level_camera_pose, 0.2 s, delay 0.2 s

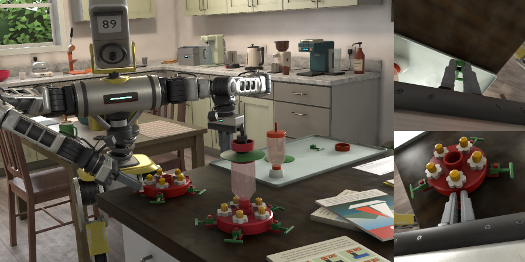R -195 454 1337, 81 57 14, 17 0 -99, 7. L 75 411 1494, 0 100 1, -73 0 68, 15. Base. Camera 486, -1 22 98, 100 5 0
R451613584581557514517500401007 L519603624500600501427500568015 B500500500

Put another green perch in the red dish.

R451614584581557514517500401000 L498603609499600500428499570007
